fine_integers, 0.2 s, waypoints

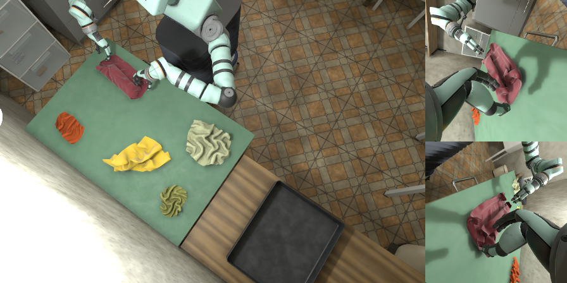R 504 -189 58, 42 0 -91, 0 100 0, 41, tips 13 13 105, 18 66 105, 4 68 105. L 522 70 61, 42 0 -91, -1 100 0, 41, tips 13 -13 104, 17 -65 106, 3 -67 105. Base. Camera 797 667 1245, -20 -15 -97, -57 82 -1
50403,-18918,5847,30,27074,-44,4134,1260,1307,10456,1764,6606,10517,351,6797,10500,52213,7033,6054,-75,27103,51,4105,1310,-1255,10420,1731,-6545,10556,322,-6695,10538,0,0,0

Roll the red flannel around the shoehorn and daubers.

49990,-19297,6808,49,28517,52,4041,1248,1322,10457,1816,6629,10500,306,6685,10466,51564,7319,7024,-73,28495,59,4073,1310,-1267,10422,1773,-6614,10470,310,-6576,10553,-3,-1,0
